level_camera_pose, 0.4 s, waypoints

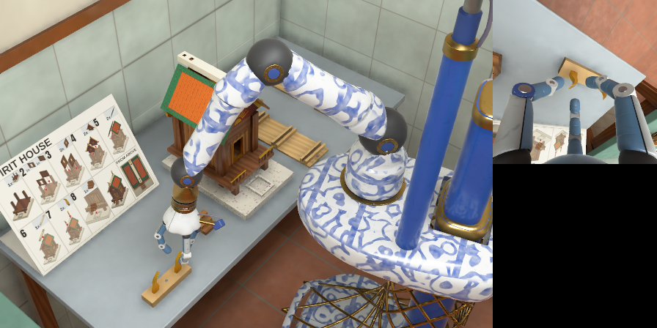R -167 1315 998, -13 98 -15, -63 -20 -75, 39, tips 0 -28 146, 24 14 146, -24 14 146. Base. Camera 1408, 0 71 70, 100 0 0
R458829499487598485437480425039t500500500i500500500m500500500 B500500500

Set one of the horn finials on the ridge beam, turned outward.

R457842499487598485437480425040
